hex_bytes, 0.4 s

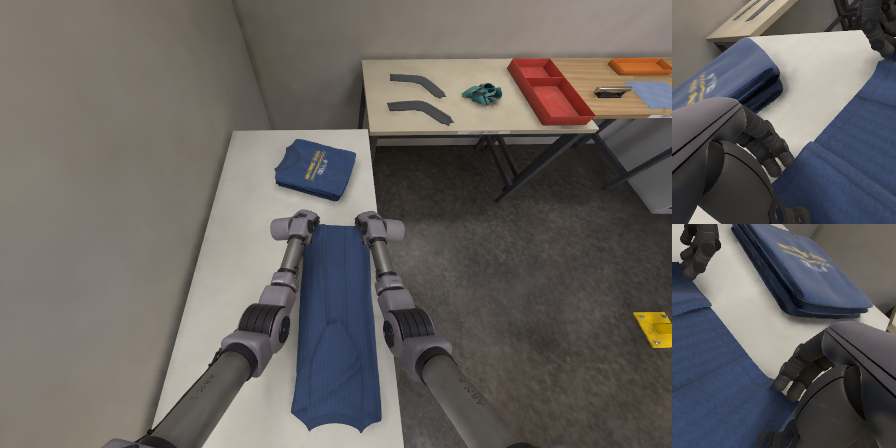R 108 847 401, -8 100 0, -37 -3 93, 37, tips 15 21 124, 23 73 125, 5 73 125, -13 73 122, -34 74 109. L -98 847 407, 9 100 0, -38 4 -93, 37, tips 15 -21 124, 23 -73 125, 5 -73 125, -13 -73 122, -34 -74 109. Base. Head 0 63. Camera 885, 0 89 45, 100 0 0

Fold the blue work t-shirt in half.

80880482C8008008009D18008008008008008008008008008008008008008008008018068318008008009CE800800800800800800800800800800800800800800800800800800800800
